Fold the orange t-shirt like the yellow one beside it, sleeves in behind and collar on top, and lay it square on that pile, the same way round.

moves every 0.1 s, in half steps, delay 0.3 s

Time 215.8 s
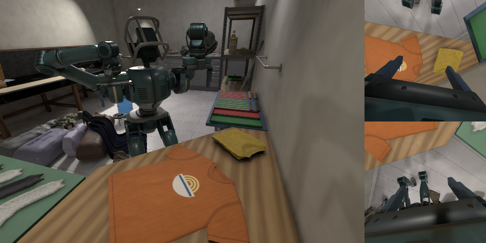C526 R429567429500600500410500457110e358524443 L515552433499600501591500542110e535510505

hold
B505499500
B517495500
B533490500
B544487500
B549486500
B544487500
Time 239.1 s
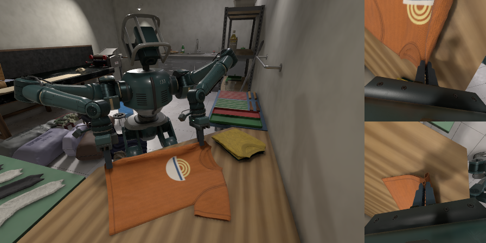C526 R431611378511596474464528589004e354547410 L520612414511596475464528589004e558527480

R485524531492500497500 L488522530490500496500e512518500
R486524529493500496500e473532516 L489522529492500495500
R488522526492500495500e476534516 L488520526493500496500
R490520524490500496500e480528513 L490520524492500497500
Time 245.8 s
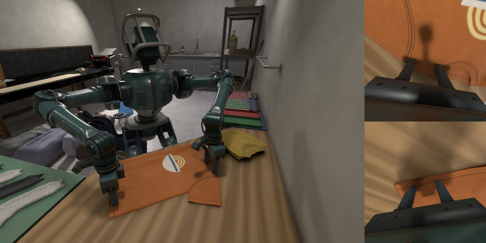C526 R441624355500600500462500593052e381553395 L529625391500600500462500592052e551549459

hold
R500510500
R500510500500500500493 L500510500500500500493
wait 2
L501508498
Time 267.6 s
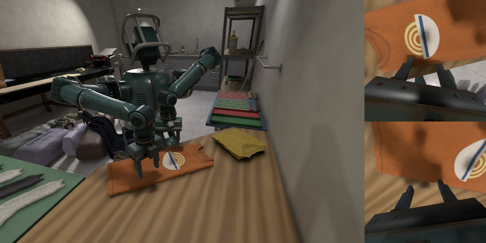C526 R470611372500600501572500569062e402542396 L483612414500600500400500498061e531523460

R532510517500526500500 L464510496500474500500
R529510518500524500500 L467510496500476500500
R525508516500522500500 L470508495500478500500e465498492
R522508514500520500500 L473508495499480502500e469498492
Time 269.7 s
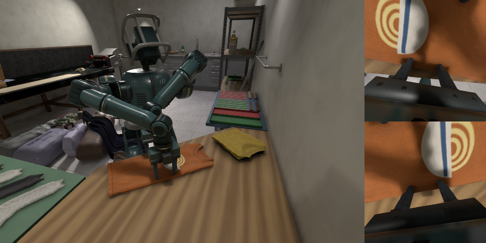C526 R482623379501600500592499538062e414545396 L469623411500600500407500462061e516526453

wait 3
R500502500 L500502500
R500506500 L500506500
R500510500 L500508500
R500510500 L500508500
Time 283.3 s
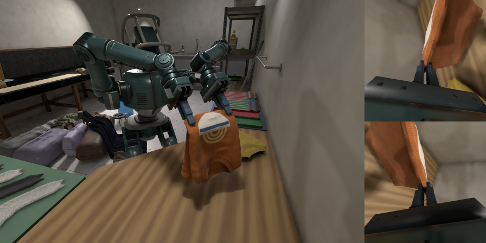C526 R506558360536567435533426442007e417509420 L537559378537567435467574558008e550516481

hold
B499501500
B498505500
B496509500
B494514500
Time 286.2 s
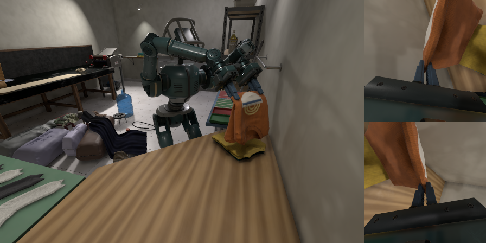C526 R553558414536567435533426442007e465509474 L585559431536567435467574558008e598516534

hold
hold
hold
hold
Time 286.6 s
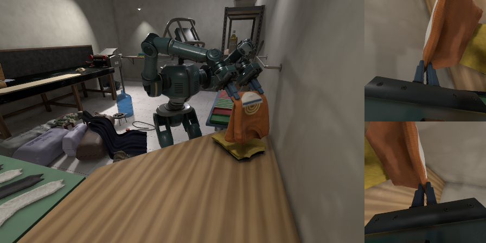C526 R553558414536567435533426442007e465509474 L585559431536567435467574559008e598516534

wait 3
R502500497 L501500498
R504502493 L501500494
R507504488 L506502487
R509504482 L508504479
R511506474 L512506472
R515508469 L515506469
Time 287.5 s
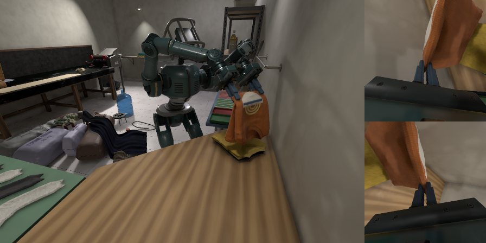C526 R554558413536567435533426441007e466510473 L585559430536567435467574559008e598516533

R517508466 L516508467
R517508466 L517508466
R515510465 L516510463
R515512465 L515510465
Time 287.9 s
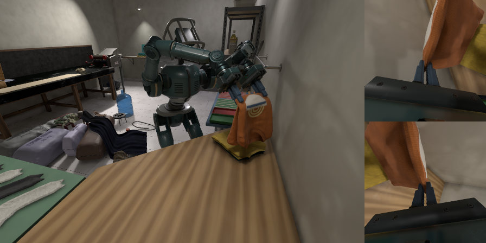C526 R557560407536567435533426441007e470514470 L588560424536567435467574559008e597519529

R515514469 L515512469
R512514472e514534478 L512514472
R510514476 L513514475
R508516476 L511516479
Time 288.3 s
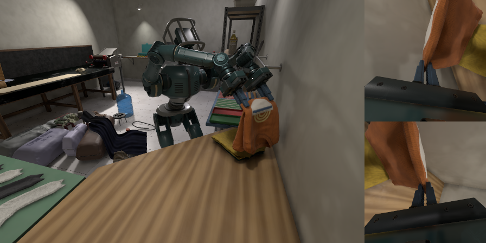C526 R560562400536567435533426441007e474520467 L591563417536567435467574559008e595523524

R509516485 L508516484
R506516490 L506516490
R503516492 L504514493
R501514494 L501514494
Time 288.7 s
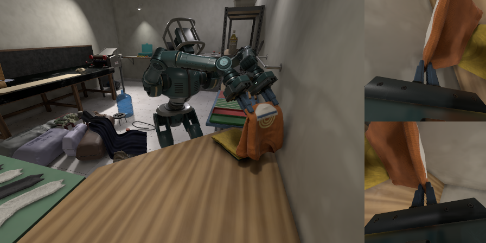C526 R562565395536567435533426442007e477525464 L593566412536567435467574559008e595526520

R502510497 L501510498
L500504500
R500500500
hold
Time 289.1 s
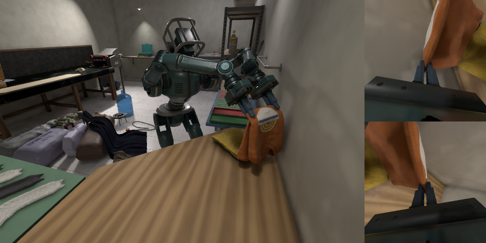C526 R563568393536567435533426442007e478527463 L594569410536567435467574559008e595528519

L500500500
hold
hold
hold
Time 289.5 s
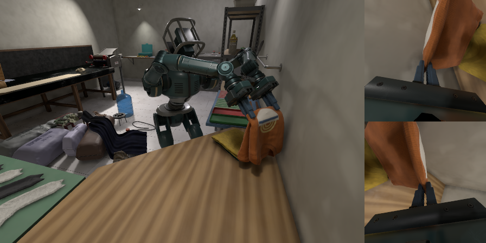C526 R563569393536567435533426442007e478527463 L594569411536567435467574558008e595528519

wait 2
R500506504501500498500 L500508504
R498512511 L501514510
R498516515 L500518514
R497516520e490498496 L499516521
R494518525e483500494 L493518526
R490520531e482494496 L491518530e509486520
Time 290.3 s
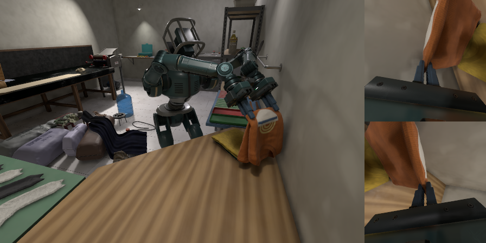C526 R563570395536567435532426441007e477526463 L594571412536567435467574558008e596527520

R488520535 L489520533
R488520535e482490498 L488522535
R487526537e477500491 L486526538
R484528537e475506487 L486530538
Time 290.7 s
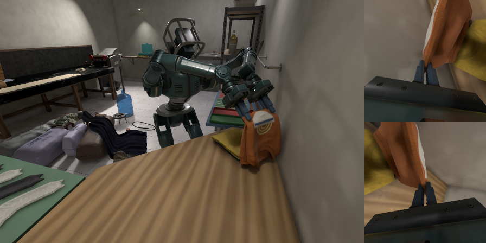C526 R562574400536567435532426441007e473525463 L593575417536567435467574558008e598525524

R483530539e476510485 L483530539
R481532538e476514482 L481530538
R480534539502500501500e476524478 L481532538e517508511
R480536539e469558462 L481534538e524522508
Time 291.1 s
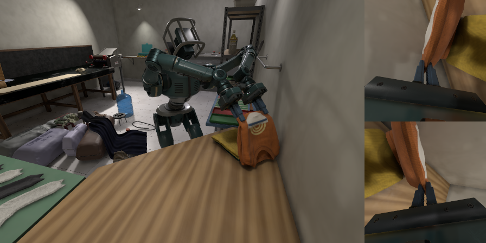C526 R558579408537567435532425442007e468525460 L590581425536567435467574558008e601524528

R482536536e467586451 L482536536
R481532531e471590456 L482532533
R487518518500502500500e484556476 L487520520
R495508508e495522492
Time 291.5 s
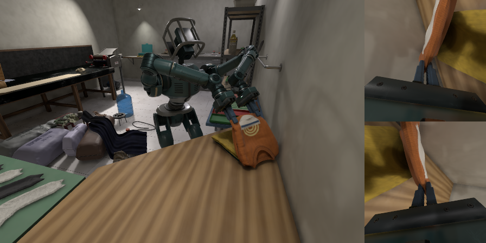C526 R555587417536567436533426441007e462536453 L586587434536567435467574558008e605526530

hold
R500500500 L500500500
hold
hold
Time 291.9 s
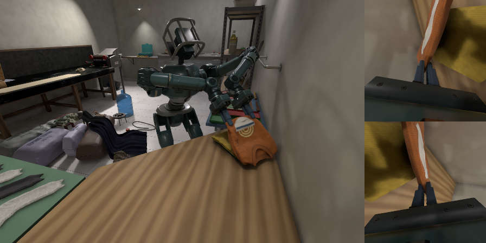C526 R553590420536567435532426441007e459543450 L584591437536567435467574558008e605527530

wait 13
R493514515e490532489 L493512515
R486528527e486562482 L485526528
R480538532e486576482 L481534535
R481536531e485576486 L482536533
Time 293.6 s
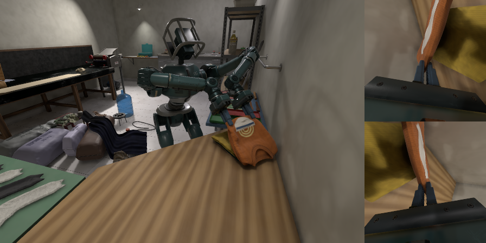C526 R553590420536567435532426441007e459545450 L584591437536567435467574558008e605527530

R482538533e487576490 L482538533
R483538532e490570494 L483536532
R482534529e492562497 L483536532e504506498
R483534527e493556500 L484534530e503514492
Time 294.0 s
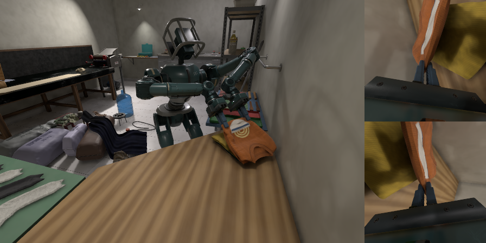C526 R549597427536567435532426441007e456561446 L580598444536567435467574558008e606528530

R485530528e492552502 L484530525
R486528527e495546504 L487528525
R488524523e495540504 L488524523
R490520520e495534504 L490520520
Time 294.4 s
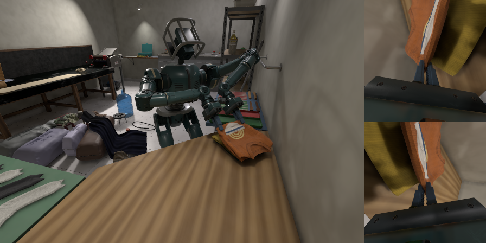C526 R545604433536567435532426442007e455573446 L576605451536567435467574558008e607531528

R491516515e495528504 L491516515
R493512512e498518503 L493512512
Re499508502
L501502503
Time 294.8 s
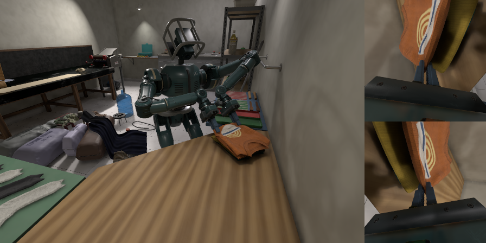C526 R543609438537567435532425442007e454581447 L574610455536567435467574558008e606533527

hold
hold
R498506503502500501500 L496504502
R497510508 L494508506
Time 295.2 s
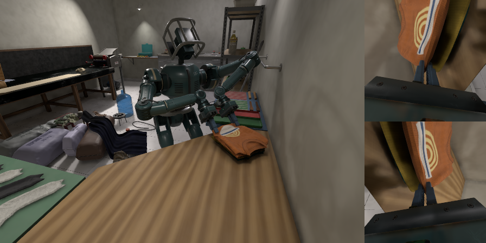C526 R542610439536567435532425442007e453582448 L573611456536567435467574559008e607533527

R496512510e498518503 L493508507
R495508508e500518504 L495506508
R496504507e501510503 L496504507
R497502505e499506502 L499504506
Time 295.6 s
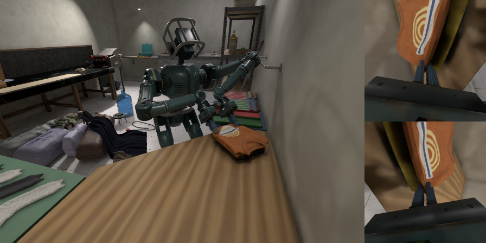C526 R542611440536567435533426441007e453583448 L573612457536567435467574558008e606533526

hold
hold
hold
hold
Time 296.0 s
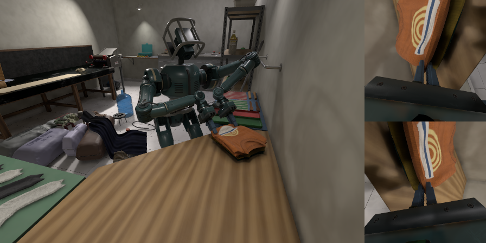C526 R541612441536567435533426441007e453585448 L572613459536567435467574558008e606534526

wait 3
Le479474496
Le457448494
L498498499498502499500e443438493
Le439440493
Le434444492
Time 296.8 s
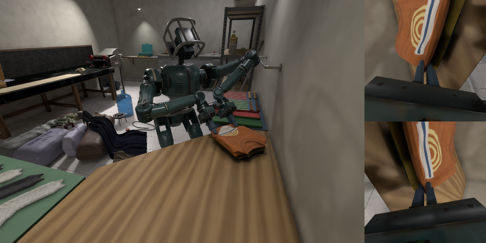C526 R541612441536567435533426441007e453585448 L572613458536567435467574559008e602529525

L500498500e448460496
hold
hold
hold
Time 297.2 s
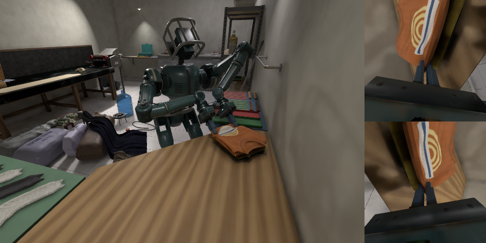C526 R541612441536567435533426441007e453585448 L572613458536566434468575558008e590518524

hold
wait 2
R499498502500500500508 L499500502502500501508e503502502
R498496503500500500515 L498498503502498501514e512506503
R498494503 L499496506e517508503
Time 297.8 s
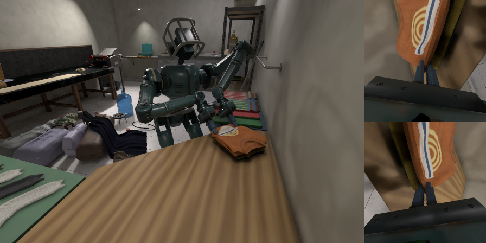C526 R541612441536567435533426441007e453585448 L572613458536566435468575558008e590517524

R497494505 L497496508501500498505e516508505
R495494508 L495494508e515508507
R492492514500500500503e502508501 L492492514e516508508
R490486520e503506502 L488486519502500501500e523506512
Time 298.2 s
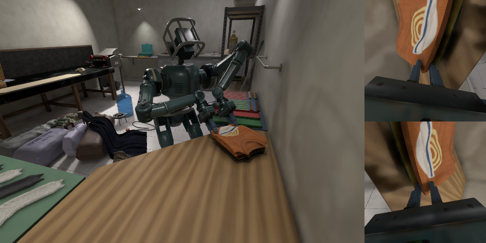C526 R541611442536567435533426441022e453585448 L572612459536567435467574558024e592519525

R488482523503500502503e506502501 L488482523503500502504e527508517
R487476525508500505500 L487478525507500504500e530506523
R486472527512500507507 L486474527512500507507e529502530
R487464525515500509500 L485464524515500509500e520488536
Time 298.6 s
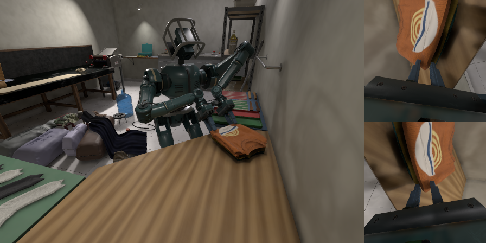C526 R539609445536567435533426441028e453585448 L570610463536568436467573560028e597520527

R489462521518500509500 L488460519517500511500
R494474513513500506500 L493474512512500507500
hold
hold
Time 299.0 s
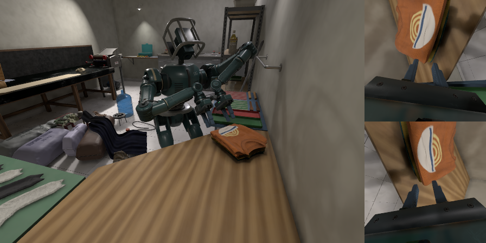C526 R536602450532575442537434435035e456582448 L567603468532575442464566566035e601518534

R500500500
R497498501500500500511 L500498500500500500511
R488488500502498504500 L498488503503500502500
R478478498507496507518 L495476504507500504518
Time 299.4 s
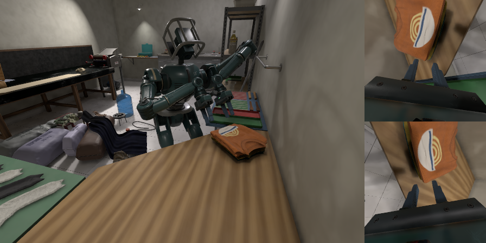C526 R535600451531578445538437432035e457581448 L566601469530578445462563568035e602518536

R468466494511494509500 L491466506510500506500
R462460493510492511512 L491460506515500507512
R460456492511490512500e466452493 L490456505516500508500
R459452491513490513513e453432492 L488452504515500509513
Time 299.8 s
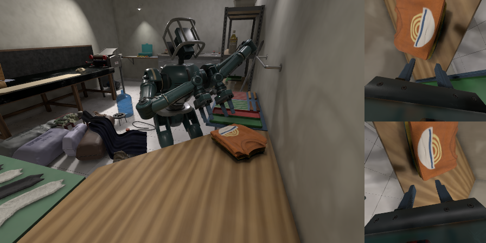C526 R532597451529580448541441431056e454579447 L566598469529580448461560570056e602516539

R455448486515490514500e450420497 L485448502515500509500e501496510
R452446487515490514514e448422503 L485446502515500509513e494488510
R453446485515490514500e450424509 L484446499517500511500
R454446483515490514513e457430513 L482444496517500511513
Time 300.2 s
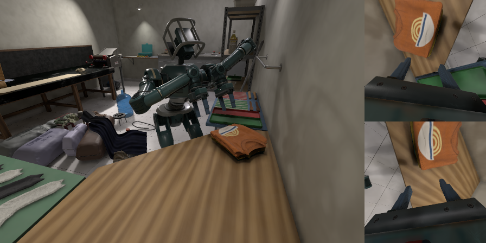C526 R524588449525587457551451429078e445566446 L563588470524587457458549576078e602514542

R458448481515490514500e462434516 L481448493517500511500
R458450481515490514512e467438519 L482450491515500509513
R461452483513490513500e474446519 L482454491514500508500
R466458483511490512500e482456517 L484458492514500508500
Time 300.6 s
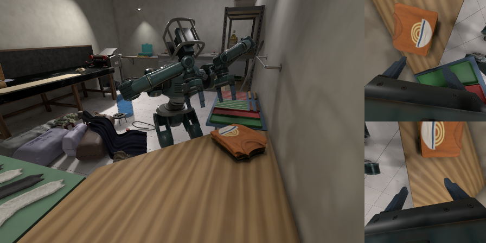C526 R514577446518593469560464429099e436551448 L560577470517593468455536581099e600512542

R471464482508492510500e486462515 L486464492512500507500
R476470485506496509500e490468513 L489470491510500506500
R486482492504498505500e495478508 L492482495
R495494497
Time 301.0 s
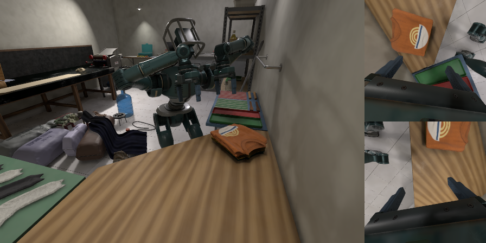C526 R506567442511597479568477430110e431541452 L556567468511597478453524585110e597512539

hold
hold
hold
hold
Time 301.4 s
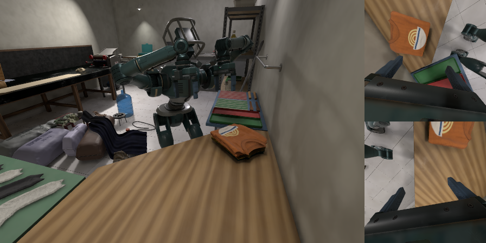C526 R504564441509598481570481431110e430539453 L555564467509598481452520586110e596511538

hold
hold
hold
hold
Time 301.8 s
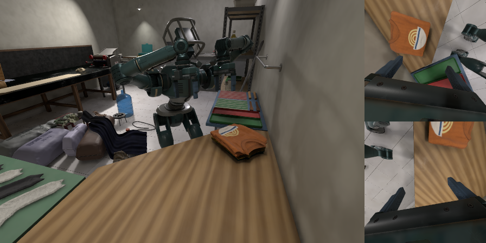C526 R504564441509598481570480431110e430539453 L555564467509598481452521585110e596511538

hold
hold
hold
hold
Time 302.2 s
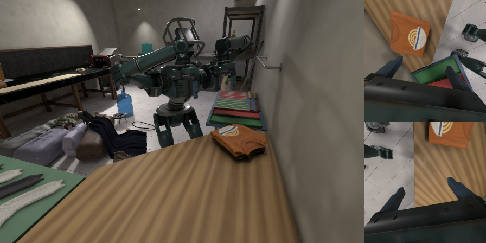C526 R504564441509598481570480431110e430539453 L555564467509598481452521585110e596511538

done
